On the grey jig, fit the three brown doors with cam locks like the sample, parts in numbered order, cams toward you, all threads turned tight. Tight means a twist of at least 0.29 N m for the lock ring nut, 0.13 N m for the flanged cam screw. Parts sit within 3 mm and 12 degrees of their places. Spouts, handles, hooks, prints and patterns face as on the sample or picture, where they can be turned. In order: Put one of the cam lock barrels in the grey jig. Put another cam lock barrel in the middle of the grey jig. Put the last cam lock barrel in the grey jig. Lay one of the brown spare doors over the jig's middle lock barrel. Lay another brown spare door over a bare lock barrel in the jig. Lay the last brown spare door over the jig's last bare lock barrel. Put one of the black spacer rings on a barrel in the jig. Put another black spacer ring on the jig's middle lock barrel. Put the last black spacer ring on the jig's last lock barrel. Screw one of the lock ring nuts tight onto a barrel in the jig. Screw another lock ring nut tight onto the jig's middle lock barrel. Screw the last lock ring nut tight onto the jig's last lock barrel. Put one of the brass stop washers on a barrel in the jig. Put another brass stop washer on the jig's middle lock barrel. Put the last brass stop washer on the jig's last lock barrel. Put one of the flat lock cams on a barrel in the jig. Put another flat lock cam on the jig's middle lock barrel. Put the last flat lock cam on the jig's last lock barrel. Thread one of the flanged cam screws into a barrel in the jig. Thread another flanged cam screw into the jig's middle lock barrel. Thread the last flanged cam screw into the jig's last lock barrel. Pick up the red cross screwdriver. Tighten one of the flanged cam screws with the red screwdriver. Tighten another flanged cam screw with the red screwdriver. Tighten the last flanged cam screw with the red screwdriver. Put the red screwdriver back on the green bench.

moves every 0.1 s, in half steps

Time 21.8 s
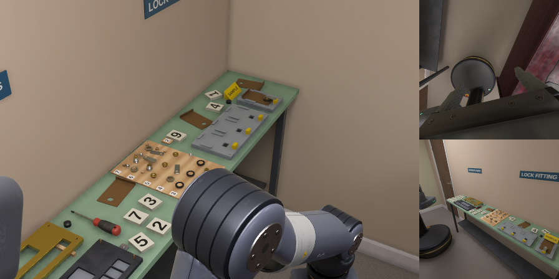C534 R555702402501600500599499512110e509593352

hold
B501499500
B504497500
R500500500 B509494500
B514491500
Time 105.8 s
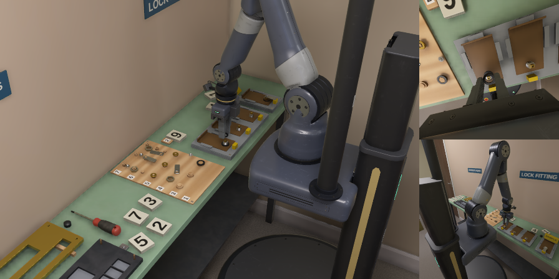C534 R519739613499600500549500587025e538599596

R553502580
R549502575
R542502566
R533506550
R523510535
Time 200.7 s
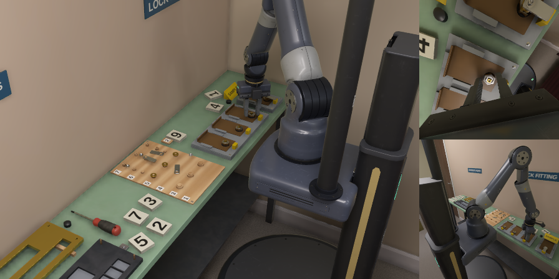C534 R544745655500600500595500532032e555608624

R500500500500384500500
R500498500498382501500
R500498500498382501500
R500500500500382500500
R500500497500382500500
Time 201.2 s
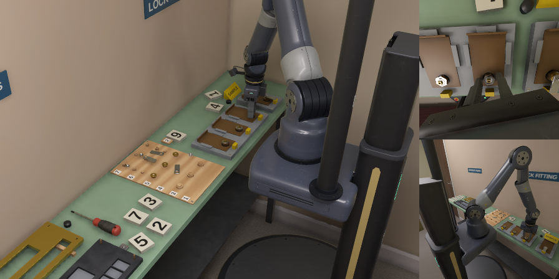C534 R544745655500600500515500599032e555608624

R500500497500384500500
R502498499501382502500
R500500500500382503500
R500500500498382501500
R500500500500400500500
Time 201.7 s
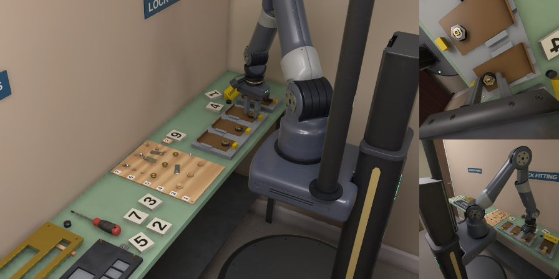C534 R544745655500600500419500559032e555608624

R502500499500446500500
hold
hold
R500498500501500502468
hold
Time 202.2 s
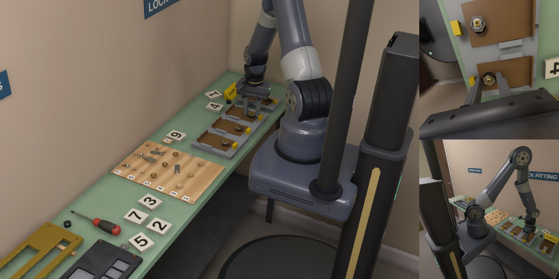C534 R544745655500600500407500538031e555608624

hold
hold
R500500500500504500500
R500500500499536498500
R500502500499578498500
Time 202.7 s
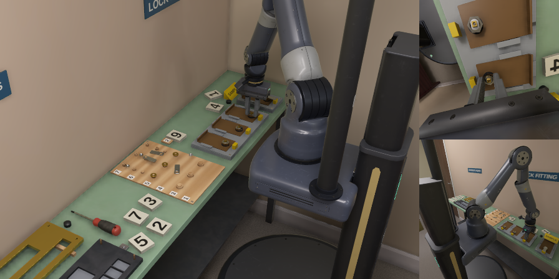C534 R544745655500600500412500548021e555608624

R500502500502602499500
R500502500502606499500
R500502500500608500500
R500502500500608500500
R500502500500608500500
